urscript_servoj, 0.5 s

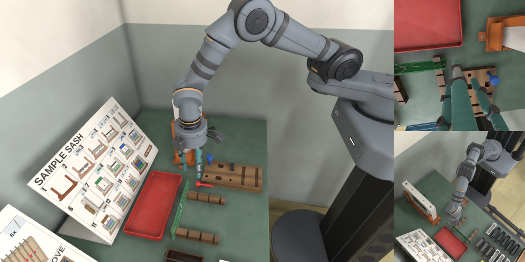R joints 21 -39 55 93 -10 38 -24, 589 74 858, -2 -1 -100, 55 -83 0, 50. Torso joints 822. Base. Camera 478 600 1468, 14 -76 -64, -99 -15 -3
servoj([0.3593, -0.6880, 0.9669, 1.6240, -0.1724, 0.6587, -0.4261])
rq_move(155)
set_torso([0.822])
set_base([0.000, 0.000, 0.0000])

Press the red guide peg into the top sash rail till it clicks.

servoj([0.3543, -0.6875, 1.0147, 1.6034, -0.1586, 0.6161, -0.4130])
set_base([0.000, 0.000, 0.0003])
